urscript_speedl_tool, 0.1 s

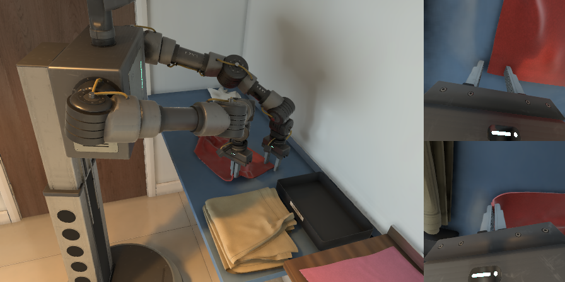R 135 872 1079, 0 100 0, -77 0 64, 4. L 301 910 1195, -4 100 4, -65 -6 76, 46. Base. Camera 924, 3 56 83, 100 -5 0

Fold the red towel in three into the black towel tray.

speedl(in_tool([0.000, 0.000, 0.000, 0.00, 0.00, 0.00]), a=5) # right
rq_move(255) # right
speedl(in_tool([0.000, 0.008, 0.001, -0.02, 0.00, -0.01]), a=5) # left
rq_move(165) # left
set_base([0.000, 0.000, 0.00])
